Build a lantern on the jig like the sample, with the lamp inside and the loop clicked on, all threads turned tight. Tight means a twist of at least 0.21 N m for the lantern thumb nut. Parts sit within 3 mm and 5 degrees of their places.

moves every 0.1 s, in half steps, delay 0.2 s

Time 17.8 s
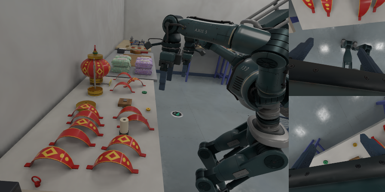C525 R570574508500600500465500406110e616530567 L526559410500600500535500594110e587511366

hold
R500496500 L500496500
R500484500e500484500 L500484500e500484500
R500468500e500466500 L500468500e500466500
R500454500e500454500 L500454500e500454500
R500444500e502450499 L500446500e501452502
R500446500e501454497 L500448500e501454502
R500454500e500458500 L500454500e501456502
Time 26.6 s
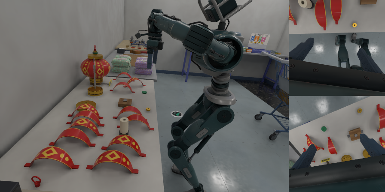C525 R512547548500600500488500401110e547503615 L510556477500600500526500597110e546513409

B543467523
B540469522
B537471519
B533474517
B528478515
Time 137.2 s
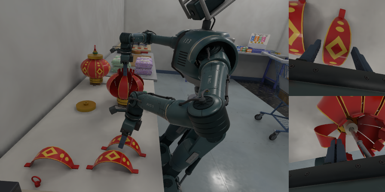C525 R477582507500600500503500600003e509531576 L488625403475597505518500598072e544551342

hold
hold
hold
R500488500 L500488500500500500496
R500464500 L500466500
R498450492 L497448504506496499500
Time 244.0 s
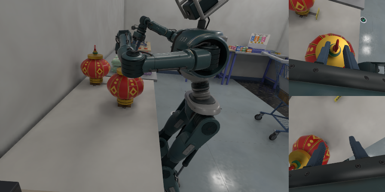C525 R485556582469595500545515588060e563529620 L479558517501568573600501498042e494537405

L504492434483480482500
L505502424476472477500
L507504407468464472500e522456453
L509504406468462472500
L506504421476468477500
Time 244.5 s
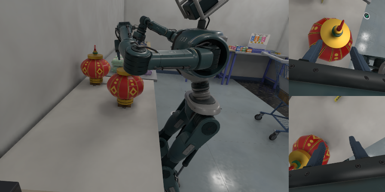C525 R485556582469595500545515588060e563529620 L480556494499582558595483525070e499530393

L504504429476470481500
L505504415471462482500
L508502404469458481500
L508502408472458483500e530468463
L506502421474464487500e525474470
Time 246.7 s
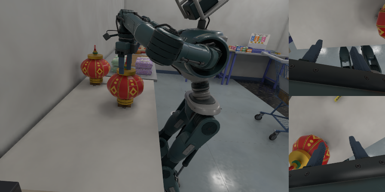C525 R485556582469595500545515588060e563529620 L484556439500600500532500595070e516516372

done
